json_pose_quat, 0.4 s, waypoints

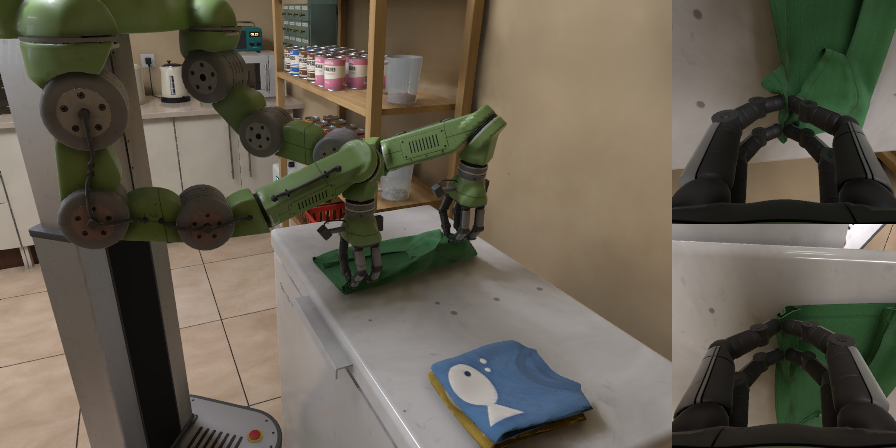R 456 57 36, 3 -3 -100, -66 75 -5, 0, tips 19 -10 144, 18 6 143, -18 8 143, -18 -8 143. L 646 213 92, -9 7 -99, -59 80 11, 0, tips 19 9 144, 18 -7 143, -18 -8 144, -18 7 143. Base. Camera 631 -796 560, -23 88 -42, 96 26 1
{"right": {"position": [0.456, 0.057, 0.036], "rotation": [0.010, -0.355, 0.935, -0.022], "gripper": 0.000, "thumb": [0.019, -0.010, 0.144], "index": [0.018, 0.006, 0.143], "middle": [-0.018, 0.008, 0.143], "ring": [-0.018, -0.008, 0.143]}, "left": {"position": [0.646, 0.213, 0.092], "rotation": [0.031, 0.314, -0.948, -0.047], "gripper": 0.000, "thumb": [0.019, 0.009, 0.144], "index": [0.018, -0.007, 0.143], "middle": [-0.018, -0.008, 0.144], "ring": [-0.018, 0.007, 0.143]}, "base": [0.000, 0.000, 0.000]}

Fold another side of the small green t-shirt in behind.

{"right": {"position": [0.449, 0.066, 0.038], "rotation": [0.014, -0.355, 0.934, -0.034], "thumb": [0.019, 0.011, 0.133], "index": [0.018, -0.022, 0.126], "middle": [-0.018, -0.021, 0.126], "ring": [-0.018, 0.021, 0.126]}, "left": {"position": [0.613, 0.248, 0.093], "rotation": [0.030, 0.393, -0.917, -0.054], "thumb": [0.019, -0.012, 0.132], "index": [0.018, 0.021, 0.126], "middle": [-0.018, 0.021, 0.126], "ring": [-0.018, -0.021, 0.126]}}
